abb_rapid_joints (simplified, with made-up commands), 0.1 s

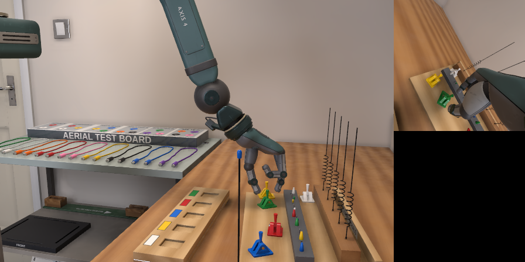R joints 69 75 86 -20 -14, 281 -570 57, -11 -11 -99, 53 -85 3, 18, tips 15 24 124, 15 70 125, 6 44 74. Torso joints 866. Base. Camera -522 -756 342, 90 40 -19, 40 -92 -1
MoveAbsJ [69.4,74.5,86.1,-20.4,-14.0], v10, fine, tool0;
g_MoveTo 18.3;
Set_thumb [14.9,23.6,124.3];
Set_index [15.1,69.9,125.0];
Set_middle [6.2,43.8,74.2];
Set_torso [865.5];
Set_base [0.0,0.0,0.0];

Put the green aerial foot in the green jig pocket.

MoveAbsJ [69.3,75.2,85.4,-20.4,-13.7], v30, fine, tool0;
Set_thumb [14.8,23.7,124.4];
Set_index [14.9,70.2,125.0];
Set_middle [6.1,43.8,74.3];
